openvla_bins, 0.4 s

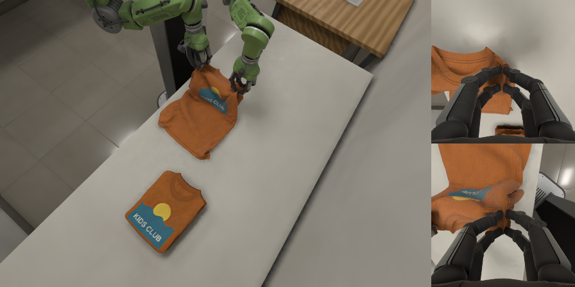R -62 -331 836, 9 48 87, -80 -49 35, 1, tips 18 -6 148, 18 11 148, -18 8 148, -18 -7 147. L 102 -227 811, -8 37 93, 80 58 -16, 0, tips 19 6 148, 18 -9 148, -18 -10 148, -18 6 148. Base. Camera 1622, 8 -36 -93

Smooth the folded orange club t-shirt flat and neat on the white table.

128 128 129 128 128 128 0 128 128 128 128 128 128 128 128 128 128 128 128 129 127 130 128 128 128 0 128 128 128 128 128 128 128 128 128 128 128 128 128 128 128
